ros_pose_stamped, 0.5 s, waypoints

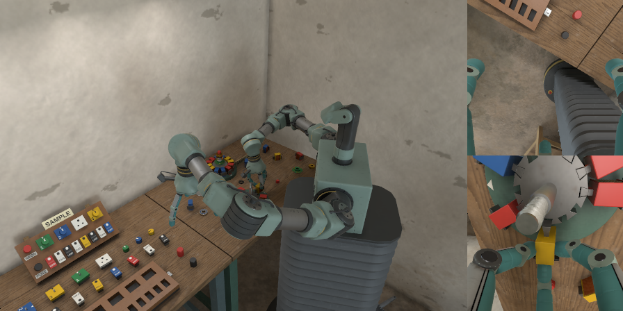R 354 -289 81, -18 -3 -98, 51 -86 -7, 19, tips 0 -18 147, 16 10 146, -14 7 146. L 490 262 380, 0 0 -100, 50 -86 0, 142, tips 0 82 147, 71 -41 147, -71 -41 147. Base. Camera 144 1078 1159, 20 -81 -55, -97 -23 -2
right_pose: {position: {x: 0.3540, y: -0.2886, z: 0.0815}, orientation: {x: -0.959, y: -0.267, z: 0.093, w: 0.012}}
right_gripper: {position: 0.0188}
right_thumb: {thumb_x: 0.0000, thumb_y: -0.0178, thumb_z: 0.1469}
right_index: {index_x: 0.0161, index_y: 0.0096, index_z: 0.1464}
right_middle: {middle_x: -0.0140, middle_y: 0.0071, middle_z: 0.1456}
left_pose: {position: {x: 0.4896, y: 0.2618, z: 0.3804}, orientation: {x: 0.965, y: 0.261, z: -0.001, w: 0.002}}
left_gripper: {position: 0.1421}
left_thumb: {thumb_x: 0.0000, thumb_y: 0.0820, thumb_z: 0.1466}
left_index: {index_x: 0.0711, index_y: -0.0410, index_z: 0.1465}
left_middle: {middle_x: -0.0711, middle_y: -0.0410, middle_z: 0.1465}
base: {forward: 0.0000, left: 0.0000, turn_left: 0.000}

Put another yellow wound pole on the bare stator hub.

right_pose: {position: {x: 0.3546, y: -0.2879, z: 0.0695}, orientation: {x: -0.960, y: -0.263, z: 0.092, w: 0.012}}
right_gripper: {position: 0.0047}
right_thumb: {thumb_x: 0.0010, thumb_y: -0.0039, thumb_z: 0.1409}
right_index: {index_x: 0.0041, index_y: -0.0035, index_z: 0.1384}
right_middle: {middle_x: -0.0092, middle_y: 0.0036, middle_z: 0.1429}
left_pose: {position: {x: 0.4895, y: 0.2609, z: 0.3805}, orientation: {x: 0.967, y: 0.257, z: -0.001, w: 0.002}}
base: {forward: 0.0000, left: 0.0001, turn_left: 0.000}
